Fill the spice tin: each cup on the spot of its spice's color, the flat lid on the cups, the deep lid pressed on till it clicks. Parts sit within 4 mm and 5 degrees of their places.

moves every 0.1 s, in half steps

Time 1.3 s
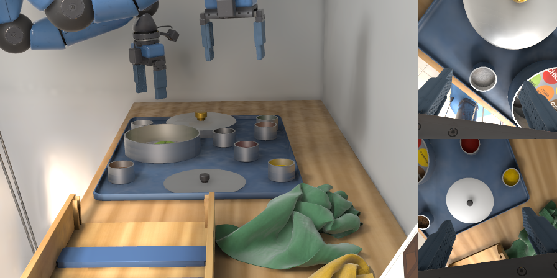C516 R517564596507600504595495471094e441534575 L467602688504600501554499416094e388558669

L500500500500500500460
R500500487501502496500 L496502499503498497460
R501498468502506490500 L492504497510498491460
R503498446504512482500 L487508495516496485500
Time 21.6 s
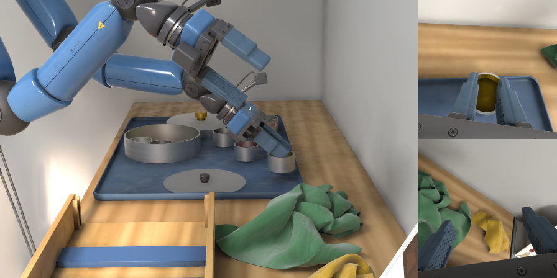C516 R521561516579557476530431435094e415576549 L544613596576563482477500403027e429564642

L483424517500494500500
L462440535500492500500
L441464551500492500500
L428486563500492500500
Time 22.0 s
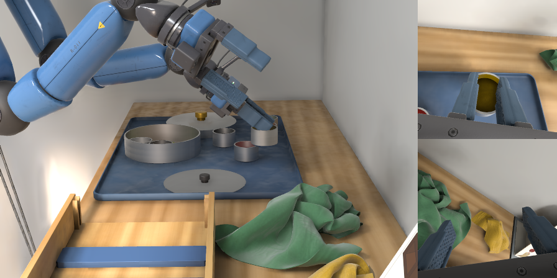C516 R521561515579557476530431435094e415576549 L534601604576563486482500402027e419571647

L423496570500492500500
L421502571500492500500
L419502570500490500500
L419504570500490500500
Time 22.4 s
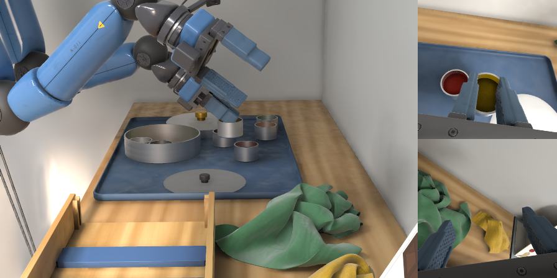C516 R521561516579557476530431435094e415576549 L516601620577563491489500401027e402579656

L421504571502492501500
L420502573502492501500
L421504569500492500500
L430510562500492500500
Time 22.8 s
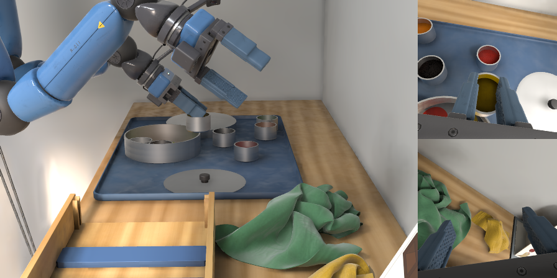C516 R521561516579557476530431435094e415576549 L499602635577563496494500400027e383583665

L444514550500492500500
L462516533
L478516520
L490510509500498500500
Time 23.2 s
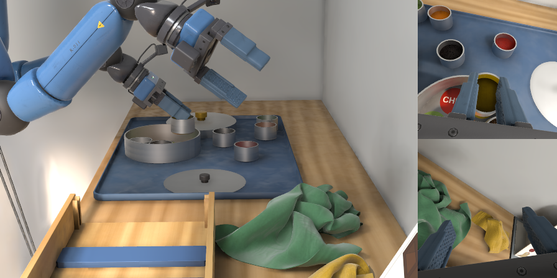C516 R521561516579557476530431435094e414576549 L491605641577563498497500400027e372582669

hold
hold
hold
L500508500
L500518500
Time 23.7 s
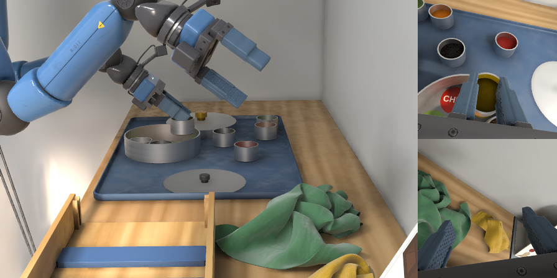C516 R521561516579557476530431435094e415576549 L491606641577563498498500400027e372582670

L500524500
L500528500
L499532496
L499534491
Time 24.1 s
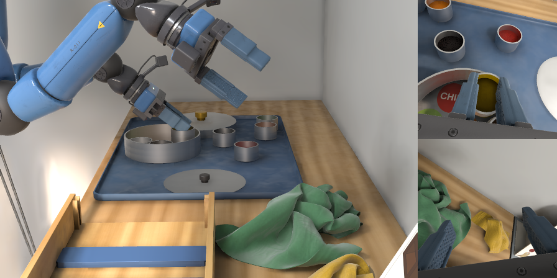C516 R521561516579557476530431435094e415576549 L491613641577563498498500400027e371582670

L500530494
L499524497500500500490
L499514497500500500490
L500506500500500500490
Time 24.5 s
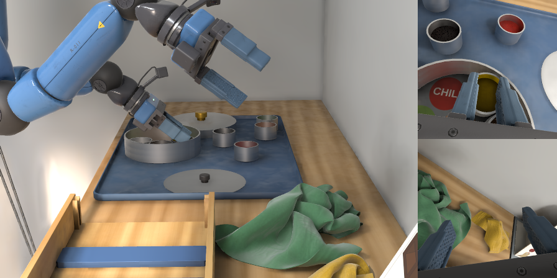C516 R521561516579557476530431435094e415576549 L491618640577563498498500400027e371582670

hold
L500502500500500500490
L500500500500500500497
L500498500
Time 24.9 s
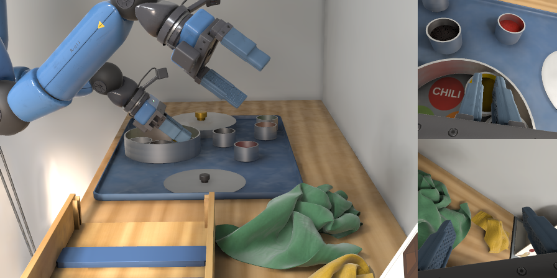C516 R521561516579557476530431435094e414576549 L491619640577563498498500400017e371582670

hold
hold
hold
hold
hold
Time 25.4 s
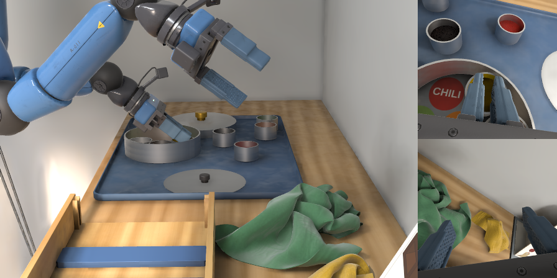C516 R521561516579557476530431435094e415576549 L491618640577563498498500400014e371582670

hold
hold
L500484500
L500466500
L508454496
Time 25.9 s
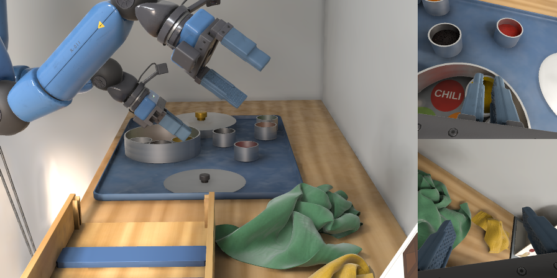C516 R521561516579557476530431435094e415576549 L491615640577563498498500400014e371582670

L520452492
L543470488502498501500
L563490480
L577504475499498502500
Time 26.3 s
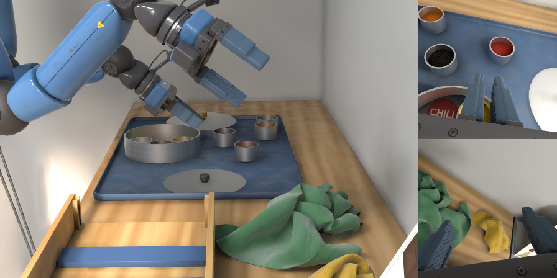C516 R521561516579557476530431435094e414576549 L500608637577564499499501400014e381583666

L580510474
L570508479500498500500
L556506482
L538504488
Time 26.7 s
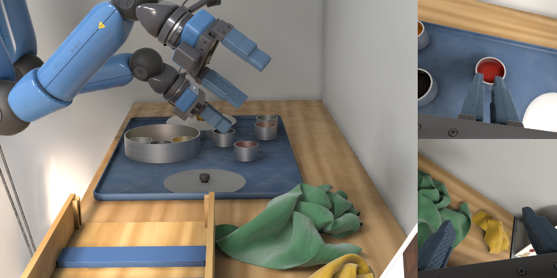C516 R522561516579557476530431435094e415576549 L516610632577564500500500400014e396581660

L524502494
L510500495
hold
hold
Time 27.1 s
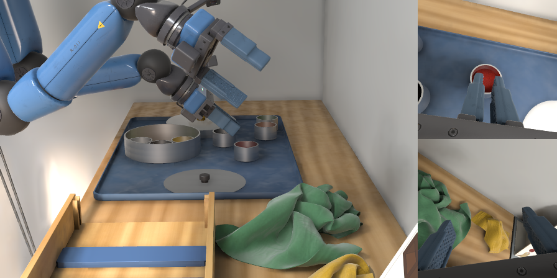C516 R521561516579557476530431435094e414576549 L519611631577564500500500400014e400580659

hold
L515510501
L530520500
L534526500
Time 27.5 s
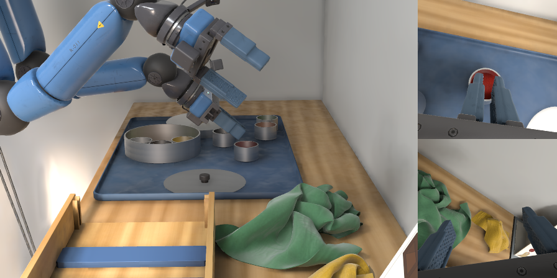C516 R521561516579557476530431435094e414576549 L523614631577564500500500400014e402579658

L530530500
L519526501
L511518500500500500515
L504508499
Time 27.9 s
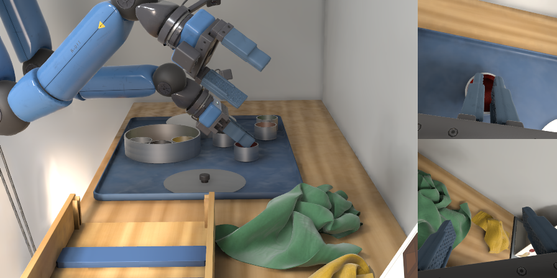C516 R521561516579557476530431435094e415576549 L528619631577564500500500400016e407578657

hold
hold
hold
hold
L499482502500498500500
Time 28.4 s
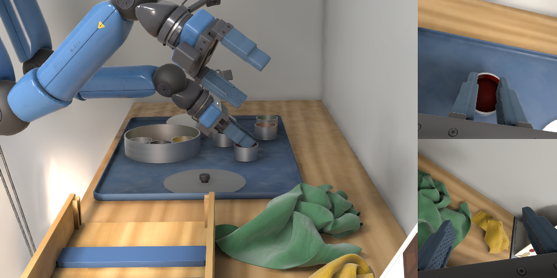C516 R521561516579557476530431435094e415576549 L528619631577564500500500400028e407578657

L497460501
L492438505500498500500
L481428512500496500500
L459442525500496500500
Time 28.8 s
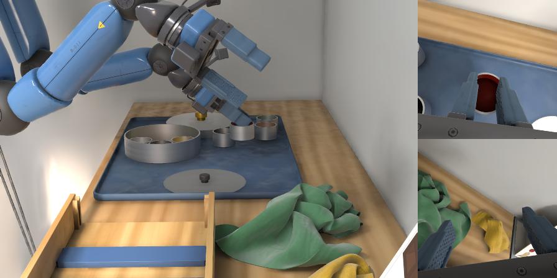C516 R521561515579557476530431435094e415576549 L524605633577564502503500400028e405579658

L439464539500496500500
L424486551500494500500
L415498556500494500500
L413502558500494500500
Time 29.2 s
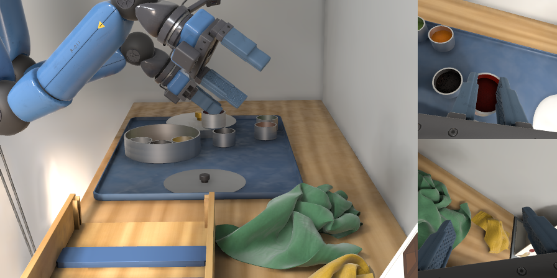C516 R521561516579557476530431435094e415576549 L507602644576564505507500400028e390582663

L416504554500494500500
L428508546
L441512538500496500500
L460514528
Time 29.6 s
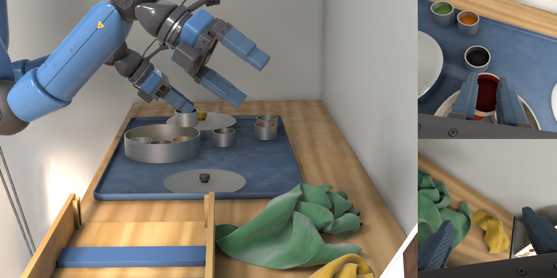C516 R521561516579557476530431435094e414576549 L492604654576564507510500400028e373583669

L477514515
L491508507
L497502503
hold
hold
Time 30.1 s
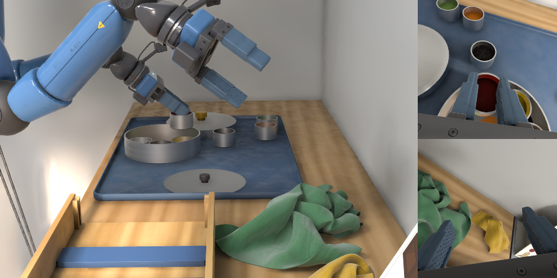C516 R521561516579557476530431435094e415576549 L490606655576564507510500400028e369582669

L500508500
L500518500
L500524500
L501528498
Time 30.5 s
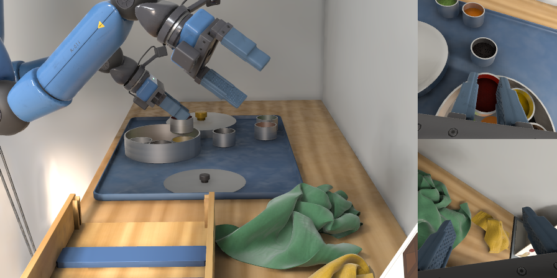C516 R521561516579557476530431435094e415576549 L490609655576564508510500400028e368582669

L505530498
L508534496500498500500
L506530496
L503522499500500500490
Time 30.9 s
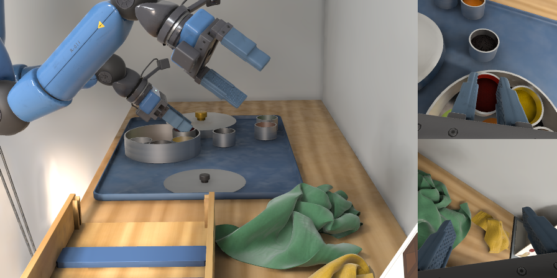C516 R521561516579557476530431435094e415576549 L492616655576564508511500401028e369582669

L500512500500500500490
L498506499500500500490
hold
hold
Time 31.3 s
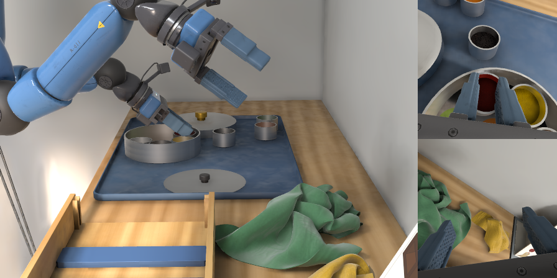C516 R521561516579557476530431435094e415576549 L492618655576564508511500401019e369582669

L500500500500500500495
hold
hold
L500480500
L501462503
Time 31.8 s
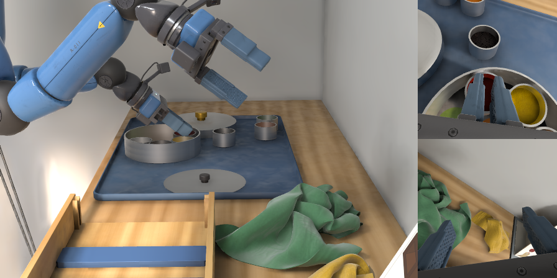C516 R521561516579557476530431435094e415576549 L492617655576564508511500401014e369582669

L510450508500496500500
L523448519500494500500
L546466536499492502500
L565488549499488502500
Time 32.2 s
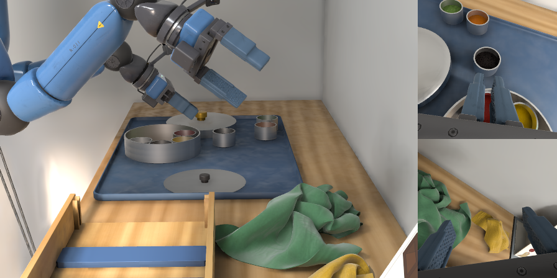C516 R521561516579557476530431435094e414576549 L497607659575565511515500401014e375583668

L575502557502488501500
L578508560502488501500
L577508562499488502500
L577506562499488502500
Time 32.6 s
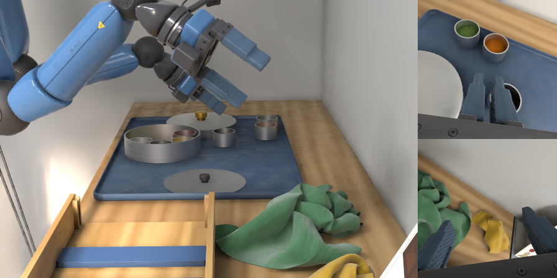C516 R521561516579557476530431435094e415576549 L514608672573566518524500403014e392582666

L577506562500488500500
L574508559500488500500
L566508552500488500500
L555506541500490500500
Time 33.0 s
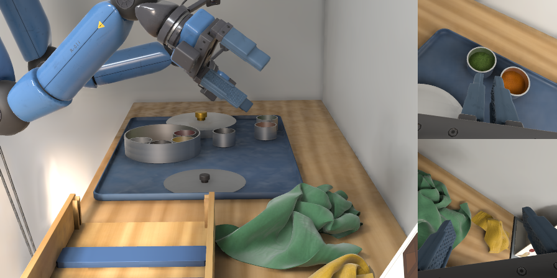C516 R521561516579557476530431435094e414576549 L531610685571566524533500405014e409578668

L537504528500494500500
L521500518500496500500
L510498508
hold
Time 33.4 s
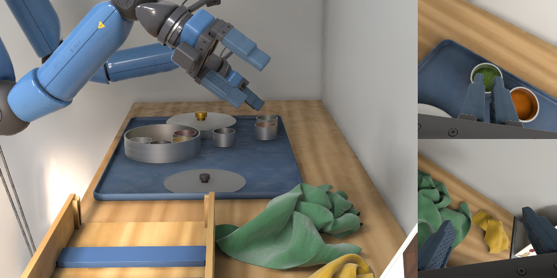C516 R521561516579557476530431435094e415576549 L537611690570566527536500407014e416575669

L498500499
hold
hold
hold
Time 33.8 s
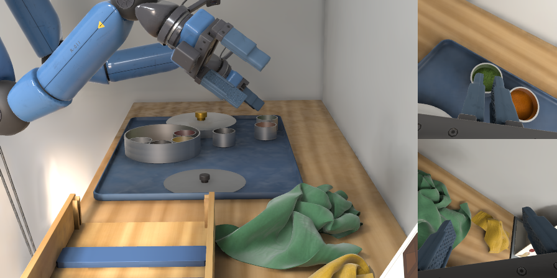C516 R521561516579557476530431435094e414576549 L537611690570566527536500407014e416575669

L513510505
L526520510
L532526512
L528528510
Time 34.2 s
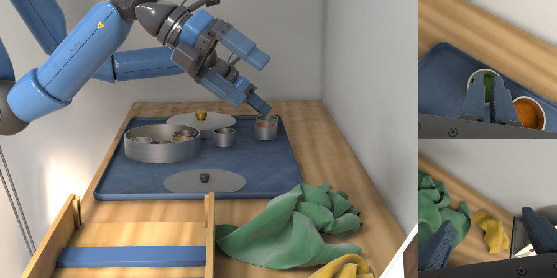C516 R521561516579557476530431435094e414576549 L542616692570566527536500407014e420573670

L519526507
L511518504500500500516
L504508501
hold
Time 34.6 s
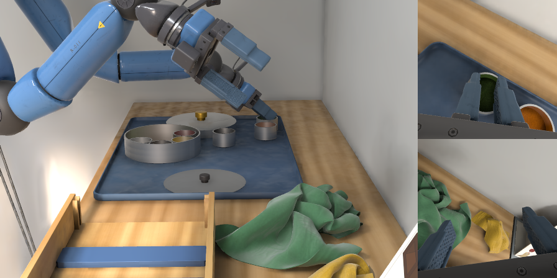C516 R521561516579557476530431435094e415576549 L544619693570566527536500407027e424571670

hold
hold
hold
L500482500
L500460500500502500500
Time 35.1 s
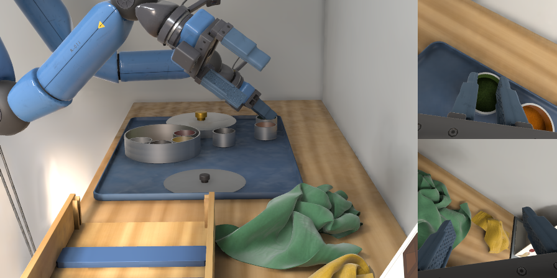C516 R521561516579557476530431435094e414576549 L544618693570566527536500407028e424571670

L498436499500504500500
L493426495500504500500
L475438487500504500500
L455460477500506500500
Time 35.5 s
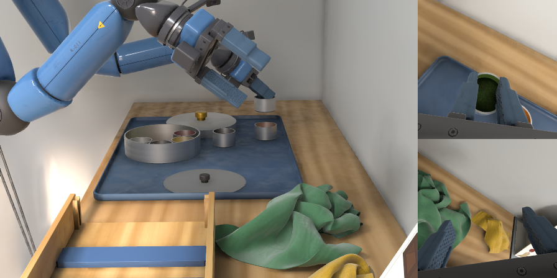C516 R521561516579557476530431435094e415576549 L542604691571566525533500406028e421573670

L433482469502506501500
L416494461500506500500
L407500457500508500500
L405502457500508500500
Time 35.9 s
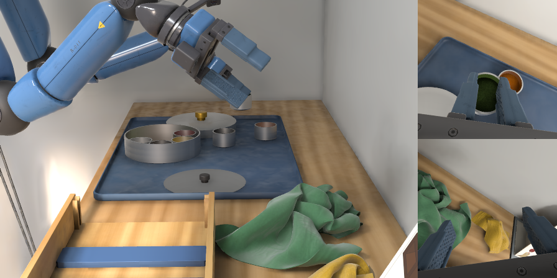C516 R521561516579557476530431435094e415576549 L524601683572567521528500404028e404579668

L407504457500508500500
L410502456500508500500
L409502458500506500500
L407502457500506500500
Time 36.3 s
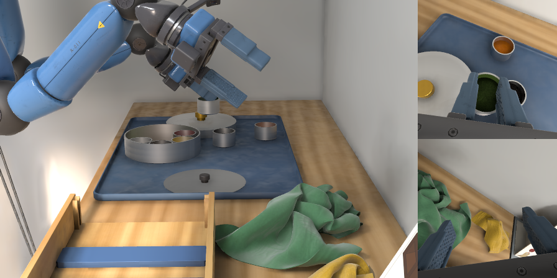C516 R521561516579557476530431435094e415576549 L504602674573567517522500403028e384583667

L408504456500508500500
L411504459500508500500
L421508465500506500500
L436514470500506500500
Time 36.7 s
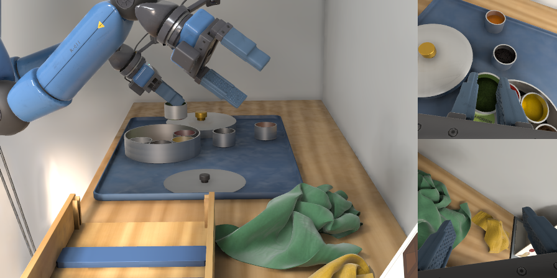C516 R521561516579557476530431435094e415576549 L485603665574566513517501402028e364582669

L458518480
L476516489500502500500
L489508494
hold
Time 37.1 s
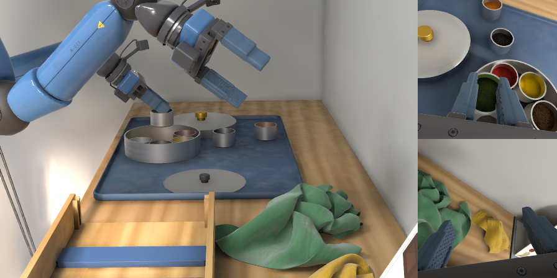C516 R521561516579557476530431435094e415576549 L478606662574566512515501401028e358580672

L500500500
hold
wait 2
L500508500
L503518499
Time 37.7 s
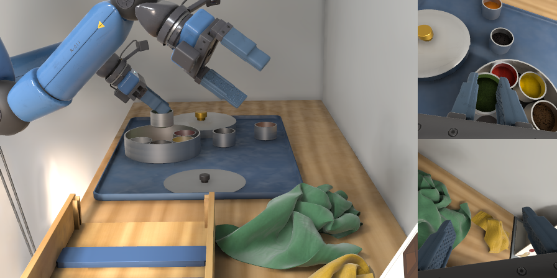C516 R521561516579557476530431435094e415576549 L478606662574566512515501401028e358580672

L500524500
L500526500
L503532503
L506534507
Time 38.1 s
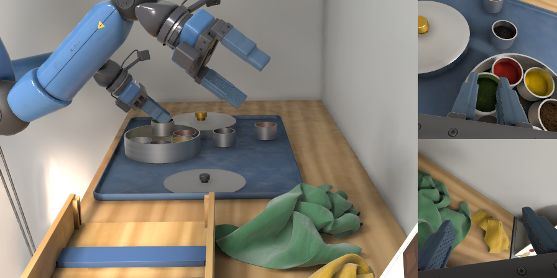C516 R521561516579557476530431435094e415576549 L479613662574566512515501401028e357580671

L504530506
L501522503500500500490
L500512500500500500490
L500506500500500500490
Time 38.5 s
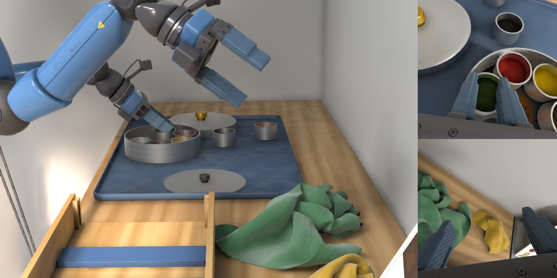C516 R521561516579557476530431435094e415576549 L479618663574567512515501401028e358580671

hold
L500500500500500500495
hold
hold
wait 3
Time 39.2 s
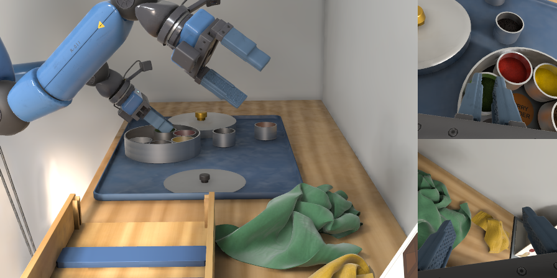C516 R521561516579557476530431435094e415576549 L480618663574566512515501401018e358580671

hold
hold
hold
L500478500
L503458499
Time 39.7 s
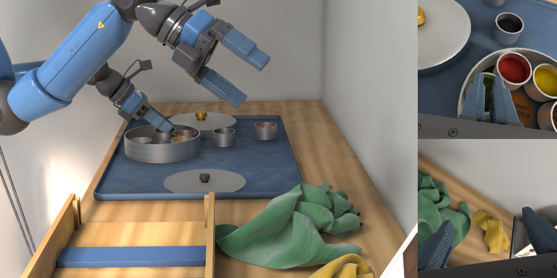C516 R521561516579557476530431435094e415576549 L480616663574566512515501401013e358580671

L518454498
L538458495499498502500
L569478491499496502500
L591502489500496500500
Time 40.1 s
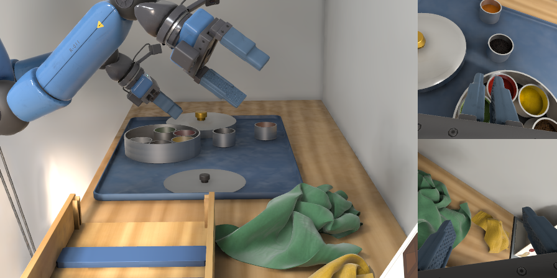C516 R521561516579557476530431435094e414576549 L488608661573567513517500401013e368582669

L591512491500496500500
L577510492499496502500
L555506495
L534502495
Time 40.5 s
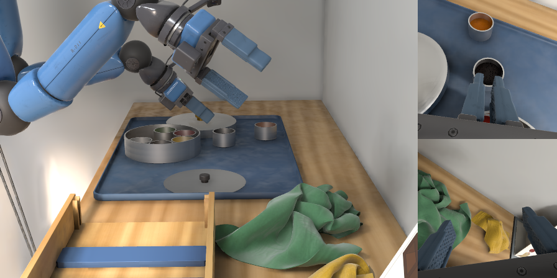C516 R522561516579557476530431435094e415576549 L506611660572568514519500402013e385583666

L514500497
L503500499
hold
hold
hold
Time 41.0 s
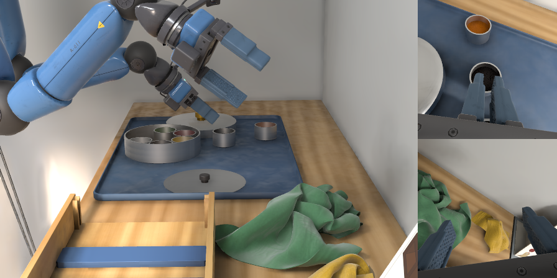C516 R521561516579557476530431435094e414576549 L507611659572568514519500402013e387582665

hold
L513510505
L527520508
L533526508
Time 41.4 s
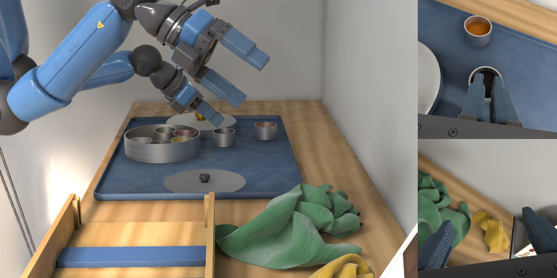C516 R521561516579557476530431435094e414576549 L511614660572568514519500402013e390582665

L530528507498498499500
L520524503
L510520502500500500516
L504510501
